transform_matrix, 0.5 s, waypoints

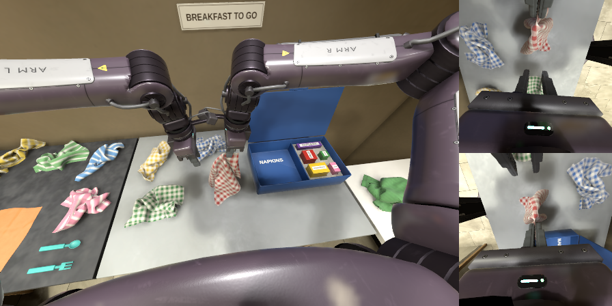R 444 -56 264, 0 14 -99, 100 -4 -1, 2. L 439 54 258, 0 -14 -99, -100 1 0, 26. Base. Head -8 52. Camera 131 -13 669, 61 -8 -79, -14 -99 0
right matrix: 0.041 0.999 -0.001 0.444 0.989 -0.041 0.143 -0.056 0.143 -0.007 -0.990 0.264; gripper: 0.002
left matrix: -0.008 -1.000 -0.002 0.439 -0.990 0.009 -0.139 0.054 0.139 0.001 -0.990 0.258; gripper: 0.026
base: 0.000 0.000 0.000
head: -0.139 0.906

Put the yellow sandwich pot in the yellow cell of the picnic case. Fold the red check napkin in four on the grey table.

right matrix: 0.365 0.929 0.060 0.474 0.919 -0.370 0.137 0.001 0.150 0.005 -0.989 0.329; gripper: 0.005
left matrix: -0.009 -1.000 0.000 0.439 -0.992 0.009 -0.127 0.190 0.127 -0.001 -0.992 0.260
